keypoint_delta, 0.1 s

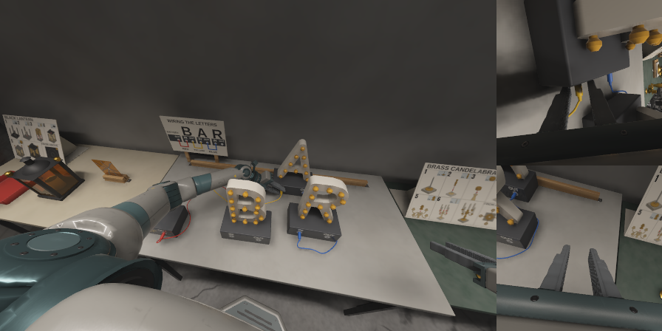R 581 522 177, 4 71 71, 100 -2 -5, 33. L 172 733 540, 78 63 4, 63 -77 -10, 30. Base. Camera 781, 0 71 71, 100 0 0

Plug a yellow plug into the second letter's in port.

R500500500500500500500500500 L490489498502497500496504501 B500500500
